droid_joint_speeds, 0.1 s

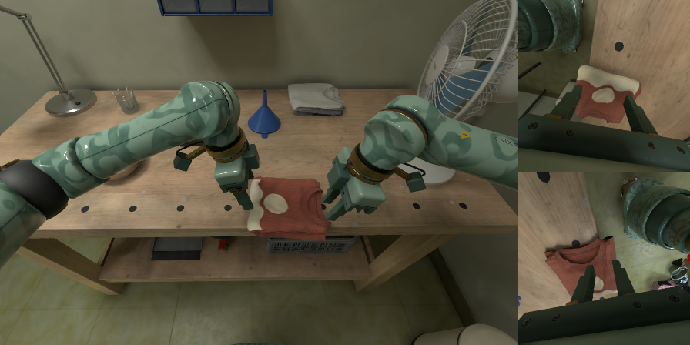R joints 73 49 -74 124 -130 102 130, 387 -149 972, 0 23 -97, -100 0 0, 30. L joints 70 23 -67 106 111 -115 25, 428 24 979, 0 -24 -97, 100 0 0, 70. Torso joints 347. Base. Head 0 50. Camera 140 0 1379, 64 0 -77, 0 -100 0

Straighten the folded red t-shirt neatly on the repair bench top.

[0.01, 0.02, 0.01, 0.01, 0.02, 0.02, -0.01, 0.73, 0.00, 0.01, 0.03, 0.03, 0.04, -0.04, 0.03, 0.37, 0.001, 0.000, 0.000, 0.00, 0.00, 0.00]
